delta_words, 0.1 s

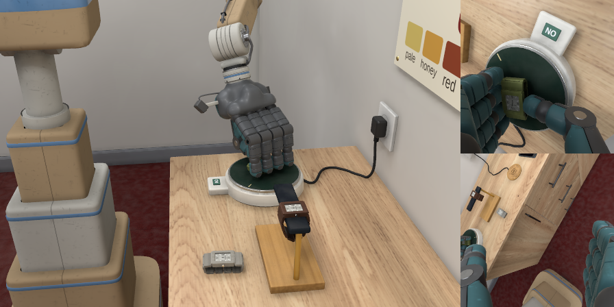R -433 266 607, 60 79 -16, -72 43 -54, 156, tips 0 -96 181, 43 93 184, 14 93 184, -14 93 184, -43 93 184. L 50 518 968, 21 92 -33, -49 39 78, 27, tips 0 -7 168, 43 -60 183, 14 -60 183, -14 -60 183, -43 -60 183. Camera 568, -1 46 89, 100 2 0

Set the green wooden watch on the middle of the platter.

R right 0 tipaway 0 L right 0 open 2t500490490i500487499m500487499r500487499l500487499
